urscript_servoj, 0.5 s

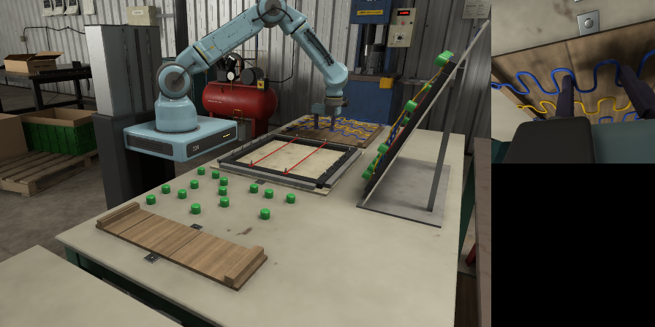R joints -46 52 -12 89 2 48 105, 512 362 41, 0 0 -100, -100 -1 0, 54. Torso joints 546. Base. Camera 908 -875 375, -50 79 -36, 84 53 0
servoj([-0.8084, 0.9011, -0.2144, 1.5464, 0.0355, 0.8385, 1.8251])
rq_move(64)
set_torso([0.546])
set_base([0.000, 0.000, 0.0000])

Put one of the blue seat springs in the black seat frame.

servoj([-0.8118, 0.8752, -0.2211, 1.5518, 0.0250, 0.8631, 1.8189])
rq_move(101)
